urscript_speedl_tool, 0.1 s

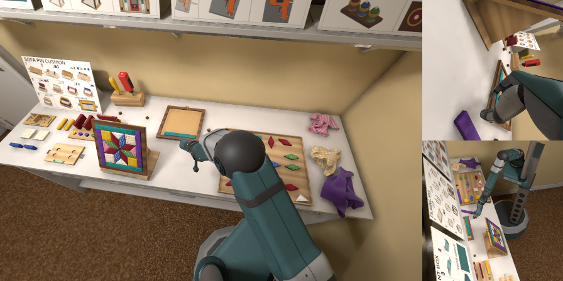R -103 781 448, 22 87 45, -90 0 45, 20, tips 15 22 125, 15 71 126, 7 44 74. Base. Head 46 58. Camera 821, 0 85 53, 100 0 0

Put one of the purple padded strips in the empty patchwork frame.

speedl(in_tool([0.043, -0.004, 0.059, 0.00, 0.00, 0.00]), a=5)
rq_move(201)
set_thumb([0.000, 0.000, 0.000])
set_index([0.000, 0.000, 0.000])
set_middle([0.000, 0.000, 0.000])
set_base([0.000, 0.000, 0.00])
set_head([0.00, 0.00])
